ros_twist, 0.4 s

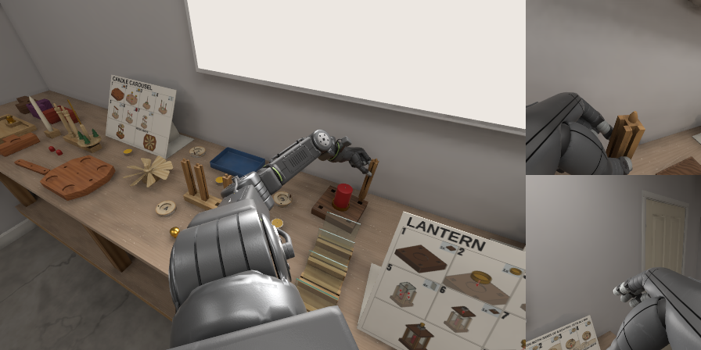R 508 -214 675, 37 69 -62, 92 -19 33, 81, tips 13 -10 103, 18 89 104, 3 89 105, -11 90 102, -24 88 86. L 536 583 170, 52 -63 -58, -77 -63 -1, 8, tips 13 -25 104, 13 -53 105, 6 -38 53, -9 -35 47, -18 -35 43. Base. Head 77 40. Camera 73 84 650, 18 75 -64, 97 -23 0

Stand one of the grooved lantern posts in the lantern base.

right_twist: {linear: {x: 0.000, y: 0.000, z: 0.000}, angular: {x: 0.00, y: 0.00, z: 0.00}}
right_gripper: {position: 0.081}
right_thumb: {thumb_x: 0.000, thumb_y: 0.000, thumb_z: 0.000}
right_index: {index_x: 0.000, index_y: 0.000, index_z: 0.000}
right_middle: {middle_x: 0.000, middle_y: 0.000, middle_z: 0.000}
right_ring: {ring_x: 0.000, ring_y: 0.000, ring_z: 0.000}
right_little: {little_x: 0.000, little_y: 0.000, little_z: 0.000}
left_twist: {linear: {x: 0.000, y: 0.000, z: -0.012}, angular: {x: 0.00, y: 0.01, z: -0.01}}
left_gripper: {position: 0.000}
left_thumb: {thumb_x: 0.000, thumb_y: 0.000, thumb_z: 0.000}
left_index: {index_x: 0.000, index_y: 0.000, index_z: 0.000}
left_middle: {middle_x: 0.000, middle_y: 0.000, middle_z: 0.000}
left_ring: {ring_x: 0.000, ring_y: 0.000, ring_z: 0.000}
left_little: {little_x: 0.000, little_y: 0.000, little_z: 0.000}
cmd_vel: {linear: {x: 0.000, y: 0.000}, angular: {z: 0.000}}
head: {pan: 0.00, tilt: 0.00}
